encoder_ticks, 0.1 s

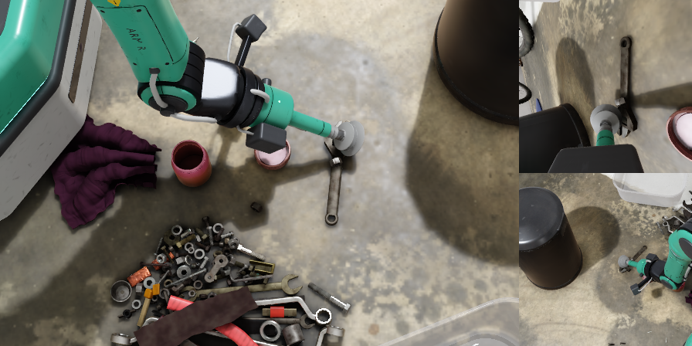R joints 11 80 30 64 -13 -47 91, 624 -68 15, 79 0 -61, -61 -1 -79, 40. Torso joints 113. Camera 570 -417 895, -8 32 -94, 99 9 -5
2177,2963,2387,2781,1903,1514,3086,40,113

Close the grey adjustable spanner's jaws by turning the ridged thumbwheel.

2193,2919,2412,2829,1891,1492,3081,40,112
